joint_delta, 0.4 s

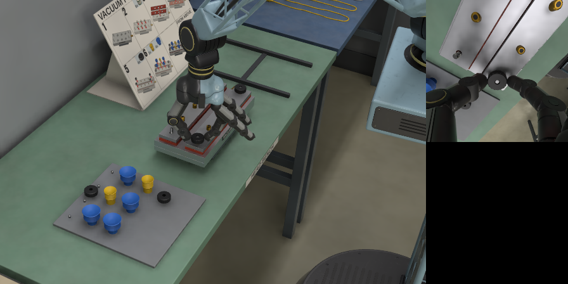R joints -60 52 -47 121 67 39 119, 569 203 103, 0 0 -100, -90 -44 0, 30, tips 0 -28 175, 30 126 155, 0 26 178, -30 126 156. Torso joints 662. Base. Camera 105 1472 1144, 25 -75 -62, -93 -35 5

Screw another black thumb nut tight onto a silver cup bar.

R493491488500485508512509t500495501i500499501m500504500r500499501 B500500500
